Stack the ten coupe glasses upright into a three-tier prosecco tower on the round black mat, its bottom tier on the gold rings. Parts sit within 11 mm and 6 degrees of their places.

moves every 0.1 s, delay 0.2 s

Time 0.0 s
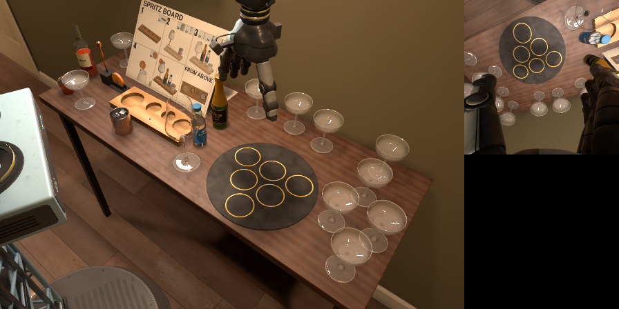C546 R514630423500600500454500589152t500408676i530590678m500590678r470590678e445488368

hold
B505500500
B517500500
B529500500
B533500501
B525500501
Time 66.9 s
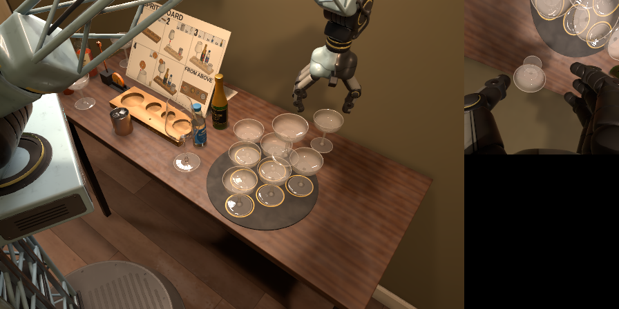C546 R569662450500600503403499526111t500433676i530556678m500567678r470556678e504533380

R511516509
R505507504500500499500
hold
hold
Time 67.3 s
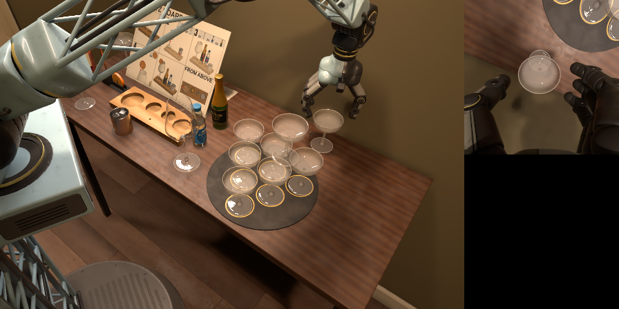C546 R576671455499600500403500526111t500433676i530556678m500567678r470556678e508542386

hold
hold
hold
R502505499
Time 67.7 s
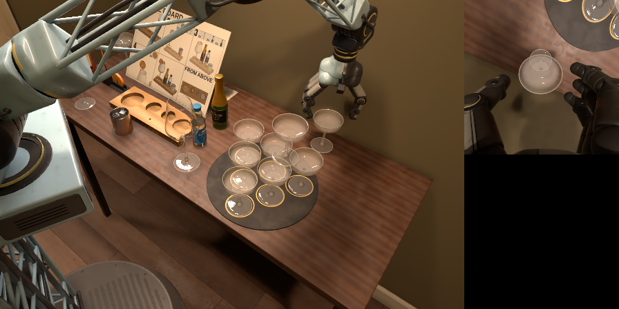C546 R576671455500600500403500526111t500433676i530556678m500567678r470556678e507542386

R503511499
R503517499
R502519500
R500516500
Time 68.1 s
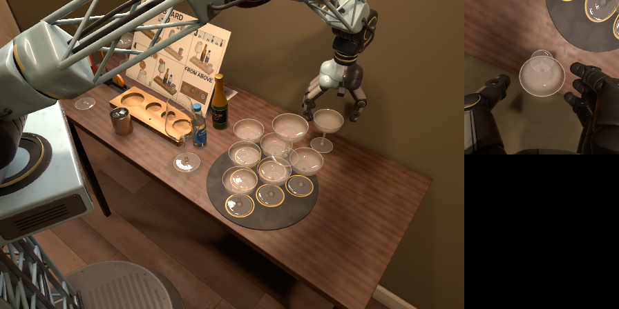C546 R577675455500600500403500526111t500433676i530556678m500567678r470556678e509544386

R500511500
R500505500
hold
hold
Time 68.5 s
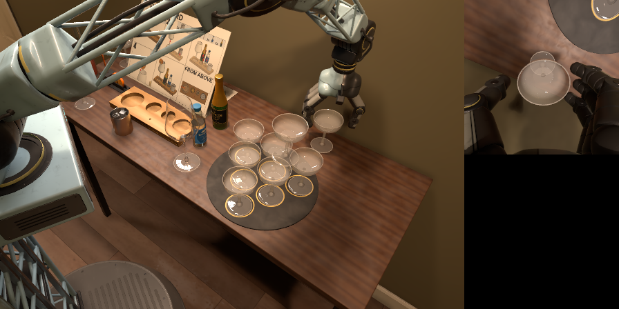C546 R577680455500600500403500526111t500433676i530556678m500567678r470556678e510547387

hold
Rt500508501i500494500m500494501r500494500
hold
Rt500508501i500494500m500494501r500494500
Rt500508500i500495500m500494500r500495500
Rt500508500i500495500m500494500r500496500
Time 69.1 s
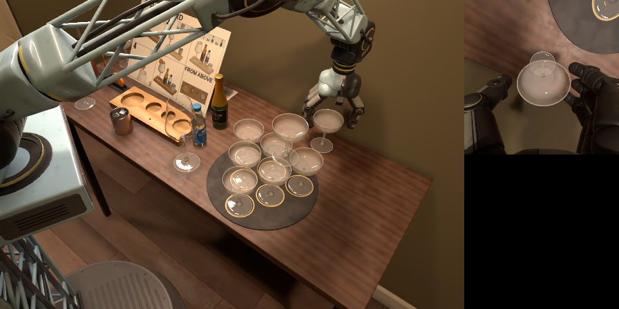C546 R577680455500600500403500526102t500437677i530552678m500563679r470552678e510547387

Rt500509500i500496500m500494500r500496500
Rt500509500i500496500m500494500r500496500
Rt500509499i500496500m500494500
Rt500509499m500494500r500497500
